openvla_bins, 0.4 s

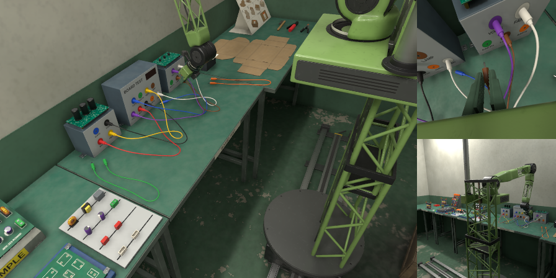R -135 -292 1414, -47 34 82, 61 -55 58, 12. Base. Camera 790, -5 -75 -65

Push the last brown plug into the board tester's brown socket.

89 145 97 127 115 117 1 128 128 128
